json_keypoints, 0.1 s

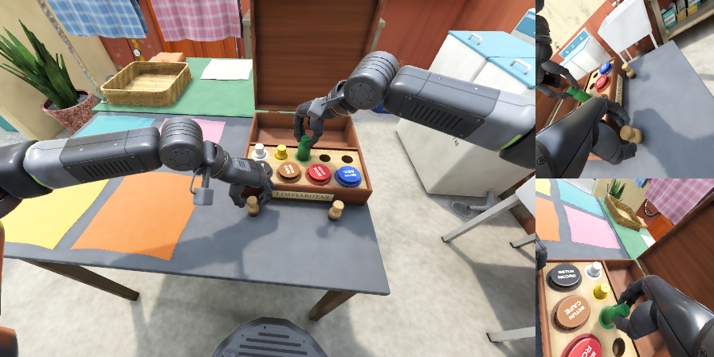R 585 -53 926, 2 2 -100, 77 64 3, 17, tips 15 29 124, 24 62 125, 5 62 125, -10 43 56, -22 42 51. L 425 75 858, 0 0 -100, -37 93 0, 38, tips 15 -20 124, 24 -74 126, 6 -73 126, -10 -40 66, -21 -39 59. Base. Head 5 42. Camera 143 8 1283, 64 6 -76, 9 -100 -1
{"right": {"points": [582.6, -54.8, 1046.0, 570.9, -64.5, 925.5, 599.6, -40.6, 926.6], "thumb": [15.3, 29.4, 124.1], "index": [24.1, 61.8, 125.4], "middle": [5.4, 61.8, 125.0], "ring": [-10.4, 43.2, 55.6], "little": [-21.9, 41.6, 50.8]}, "left": {"points": [425.0, 74.6, 978.4, 414.2, 101.7, 858.5, 435.5, 47.7, 858.4], "thumb": [15.1, -20.3, 124.4], "index": [23.9, -73.5, 125.7], "middle": [6.3, -73.4, 125.8], "ring": [-9.8, -40.1, 65.9], "little": [-21.1, -39.3, 59.3]}, "base": [0.0, 0.0, 0.000], "head": [0.086, 0.735]}

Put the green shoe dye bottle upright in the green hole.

{"right": {"points": [582.7, -54.7, 1042.8, 576.7, -59.5, 922.5, 593.9, -45.2, 923.2], "thumb": [16.1, 42.4, 120.3], "index": [22.8, 54.9, 123.4], "middle": [5.8, 55.7, 122.7], "ring": [-10.6, 43.5, 55.4], "little": [-21.5, 41.5, 50.7]}, "left": {"points": [424.9, 74.6, 978.4, 414.1, 101.8, 858.5, 435.4, 47.7, 858.4], "thumb": [15.1, -20.4, 124.4], "index": [23.9, -72.8, 125.8], "middle": [6.3, -73.4, 125.7], "ring": [-9.9, -40.0, 65.6], "little": [-20.8, -39.4, 59.3]}, "base": [-0.1, -0.2, 0.000]}
